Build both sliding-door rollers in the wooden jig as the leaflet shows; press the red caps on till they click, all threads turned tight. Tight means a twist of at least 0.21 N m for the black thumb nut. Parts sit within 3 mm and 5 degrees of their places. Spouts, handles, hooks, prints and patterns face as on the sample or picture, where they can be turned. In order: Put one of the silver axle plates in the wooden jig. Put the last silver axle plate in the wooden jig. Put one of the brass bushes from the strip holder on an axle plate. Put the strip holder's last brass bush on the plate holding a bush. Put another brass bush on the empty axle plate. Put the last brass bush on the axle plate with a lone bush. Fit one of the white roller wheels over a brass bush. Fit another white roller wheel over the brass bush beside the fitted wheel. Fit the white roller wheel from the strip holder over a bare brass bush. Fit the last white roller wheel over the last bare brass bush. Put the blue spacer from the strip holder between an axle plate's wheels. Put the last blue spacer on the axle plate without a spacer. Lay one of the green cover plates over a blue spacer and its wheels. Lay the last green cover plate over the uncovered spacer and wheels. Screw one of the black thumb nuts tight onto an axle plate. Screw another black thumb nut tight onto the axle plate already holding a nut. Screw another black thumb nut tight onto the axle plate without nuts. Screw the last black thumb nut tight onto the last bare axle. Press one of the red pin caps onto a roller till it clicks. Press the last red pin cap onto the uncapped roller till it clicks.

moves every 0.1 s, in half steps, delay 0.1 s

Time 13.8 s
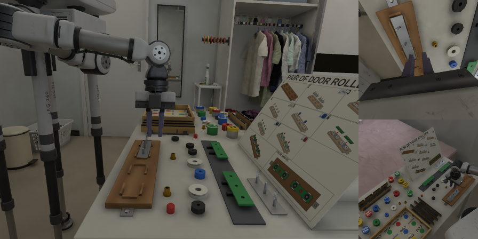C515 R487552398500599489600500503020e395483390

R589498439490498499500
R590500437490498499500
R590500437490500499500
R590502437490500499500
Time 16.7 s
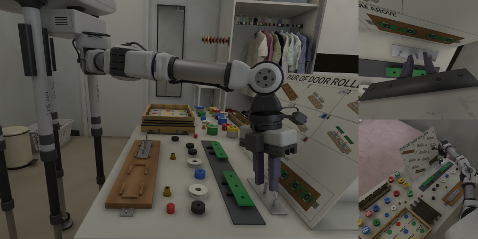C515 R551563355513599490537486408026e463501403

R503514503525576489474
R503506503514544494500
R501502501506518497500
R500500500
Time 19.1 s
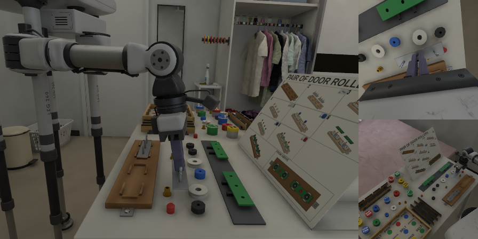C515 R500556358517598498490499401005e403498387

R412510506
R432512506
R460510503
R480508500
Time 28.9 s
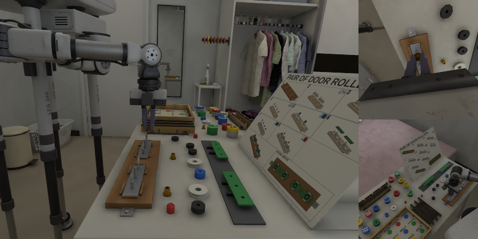C515 R477553416501600500600499503011e389492390

hold
hold
R500500500
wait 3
R499502501
R496504504
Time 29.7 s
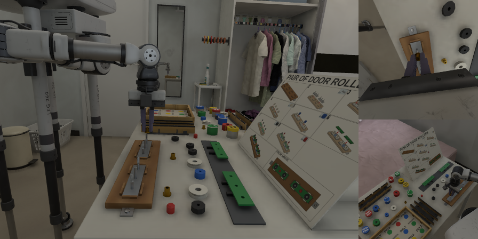C515 R477553415501600500600499503011e389493390

R494506506
R496508504
R499512501
R500512500
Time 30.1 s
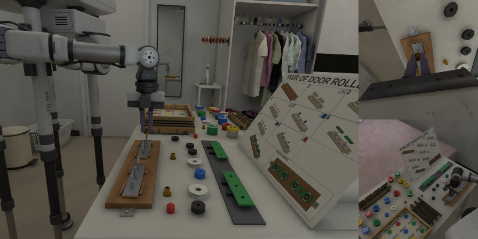C515 R476554416501600500600499503011e388493390

R500512500
R500512500
R501512501
R501512501
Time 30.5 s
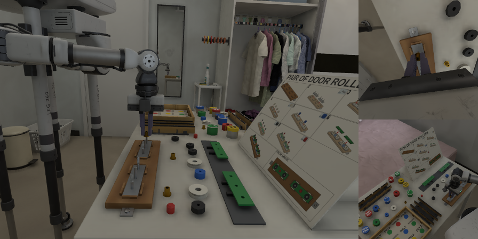C515 R476557416501600500600499503011e388494390

R500512500
R500510500e496514499
R500510500
R500500500e500496500
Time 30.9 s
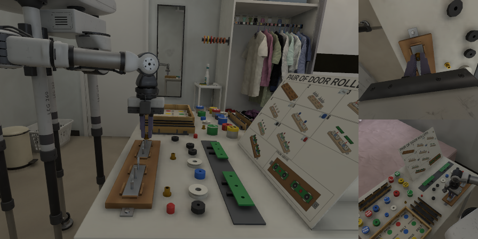C515 R476559416501600500600499503011e388496390

hold
hold
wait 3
R499500499
hold
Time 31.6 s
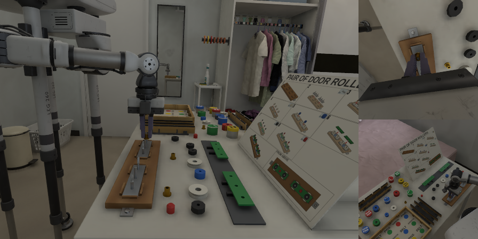C515 R476559416501600500600499503011e388495390

R499502499
R500502497
R499502496
R499500496
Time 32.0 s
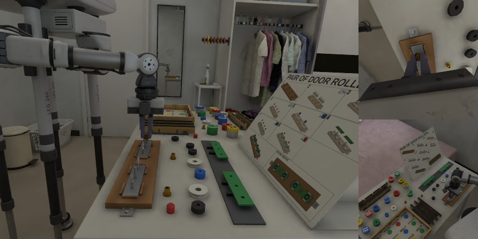C515 R476559416501600500600499503011e388496390

hold
R500500497
R499502499
R500504500
R500508500
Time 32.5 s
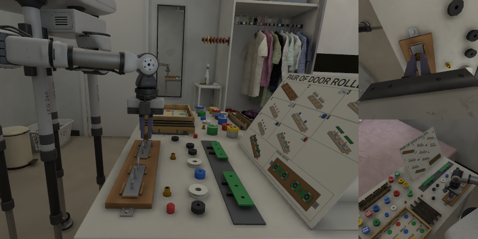C515 R476559416501600500600499503011e388496390

R500510500
R500512500
R500512500
R501512501
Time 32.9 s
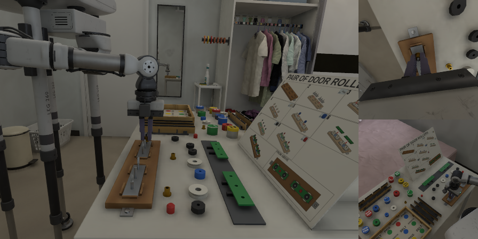C515 R475561416501600500600499503011e388496390

R501510501
hold
hold
R500500500500500500513
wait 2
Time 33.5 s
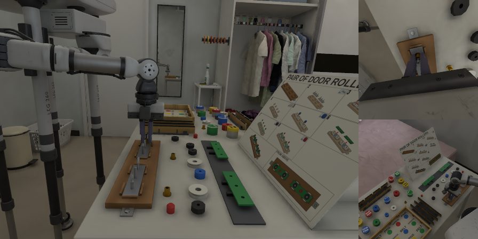C515 R476563416501600500600499503011e388497390

hold
hold
hold
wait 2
R500490500
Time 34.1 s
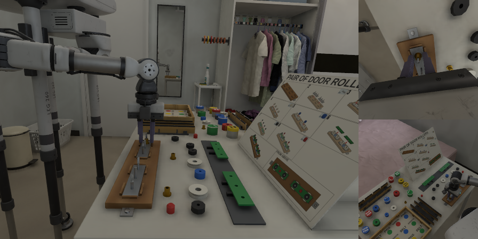C515 R476563416501600500600499503024e388497390

R501478501
R507456510
R517440520503500500500
R536436541
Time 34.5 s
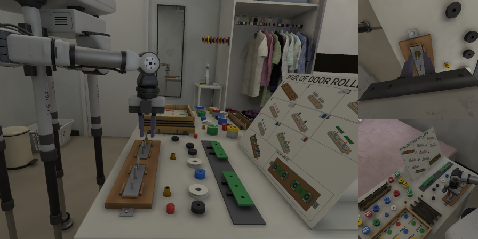C515 R477557417501600500600499503024e389495390

R553446561500500500504
R567466575
R572484580
R574494585
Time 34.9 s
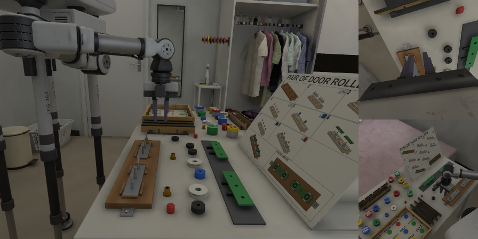C515 R488547430501600500600499503024e404488388

R573500586
R574504585
R575506586
R575508586
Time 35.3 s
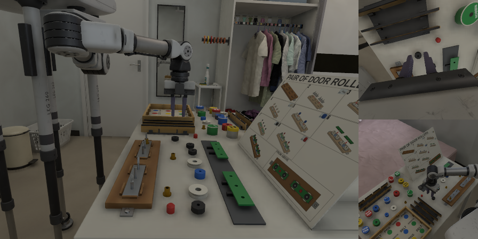C515 R503547448501600500600499503028e429486390

R574512585
R574516582500500500500
R571522582
R568530579
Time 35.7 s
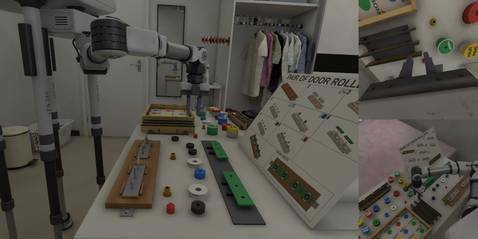C515 R519550466500600500600500503028e453486398

R563538570
R547544552
R528544531
R511532514
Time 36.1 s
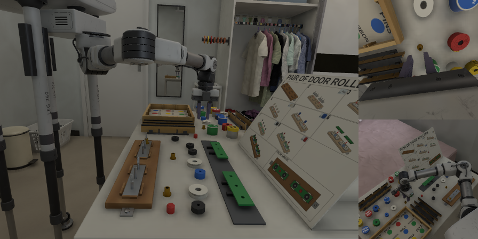C515 R530558479500600500600500503028e471490409

R504518504
R501508501
hold
hold
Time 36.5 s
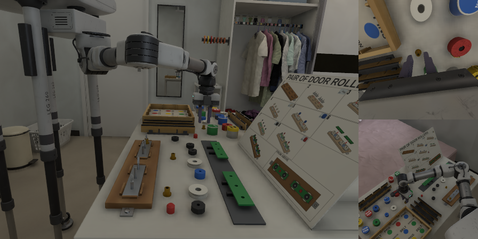C515 R531562480501600501600499503028e473493411

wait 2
R500506500
R500514500
R500524500
R500528500500500500472
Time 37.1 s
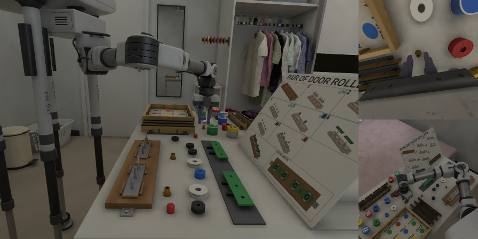C515 R531563480501600501600499503028e473493411

R500522500
R500512500
hold
hold
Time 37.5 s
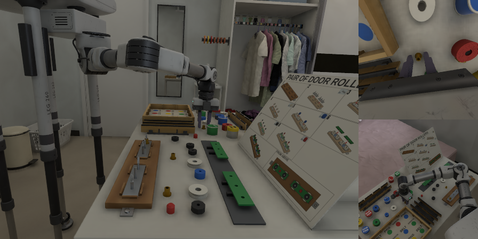C515 R531567480501600501600499503025e473495411

hold
hold
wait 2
R500490497
R499478496497498500500
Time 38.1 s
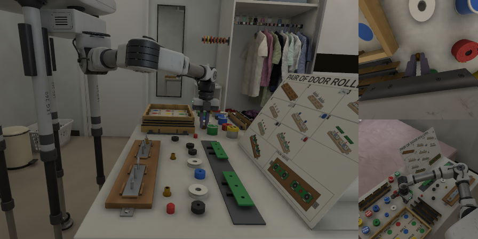C515 R531567480501600501600499503011e473495411

R491458486e487482490
R481444473
R467442448
R456448428
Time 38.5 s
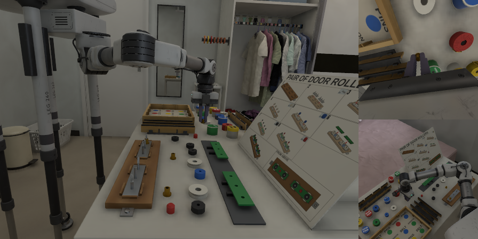C515 R528558476501600499600499504011e470492408

R447462414
R442476408
R442488406
R442492406
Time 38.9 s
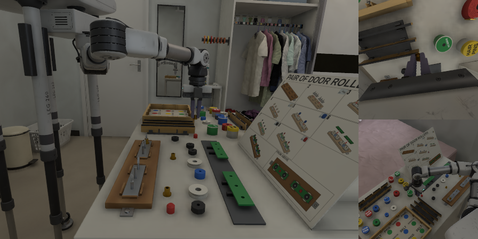C515 R517551458501600499600499504011e453487398

R442496406
R440500407
R442502406
R442502406e394516482
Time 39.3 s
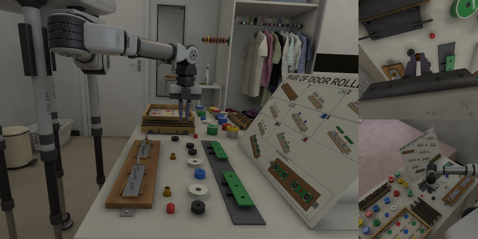C515 R507550441501600499600499504011e431487390

R440500404e395516489
R440502404500500500500e398506498
R442502406e404504503
R442504406e411508507
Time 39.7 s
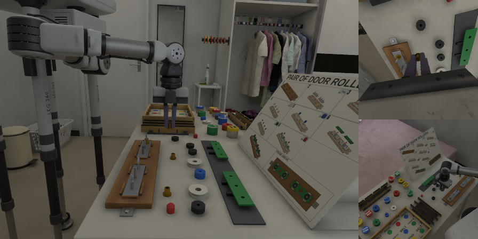C515 R493551418501600499600499504011e409489388

R444504408
R447506414
R454506429
R466506446
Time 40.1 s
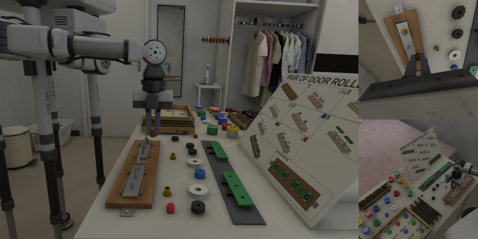C515 R482552400501600499600499504011e392491390

R481506468
R493506484
R497504494
hold
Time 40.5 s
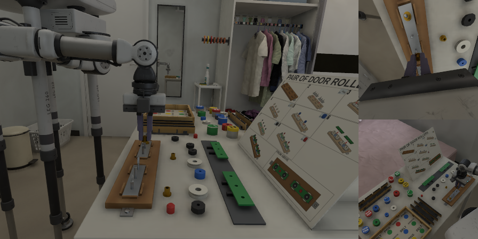C515 R478553394501600499600499504011e387491391

hold
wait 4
R499502501
R496504504
R493504507
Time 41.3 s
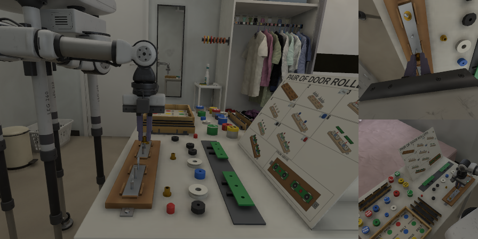C515 R478553394501600499600499504011e386491391

R494506506
R497510503503500500500
R499512501
R500512500500500500500
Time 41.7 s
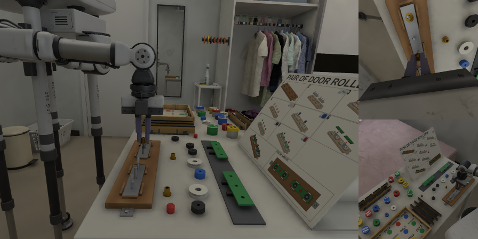C515 R477555395501600500600499503011e385492391

R500514500
R500512500
R500512500
R500512500
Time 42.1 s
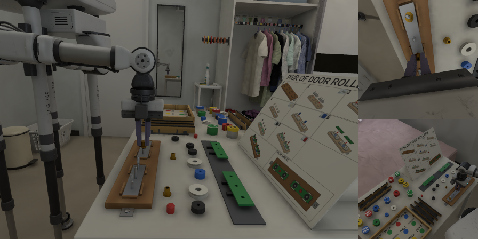C515 R477557395501600500600499503011e385493391

R500512500
R500512500
R500510500
R501510501
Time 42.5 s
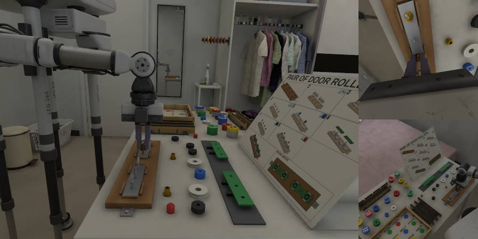C515 R477560394501600499600499503011e385495391

R501512501
R500512500
R500512500
R500510500
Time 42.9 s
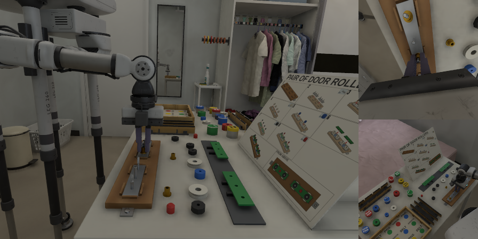C515 R477562395501600500600499504011e386496391

hold
hold
R500502500500500500513
hold
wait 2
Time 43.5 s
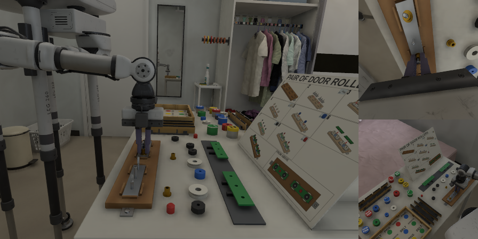C515 R477563395501600499600499504015e386496391

hold
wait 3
R500490500500502500500
R500476500
R506456500
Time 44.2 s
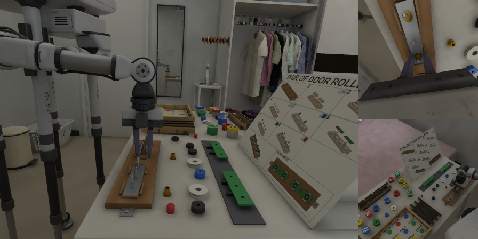C515 R477563395501600500600499503024e386496391

R516446501
R540456505
R562476508501500501504
R582502511
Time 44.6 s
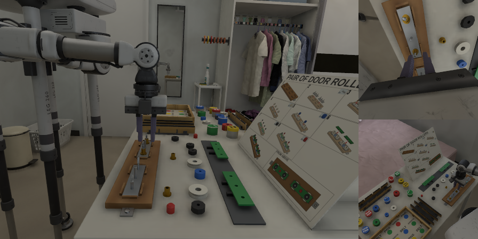C515 R480553395501600499600499503024e389491390

R588522514
R567540512
R540544508
R516534501
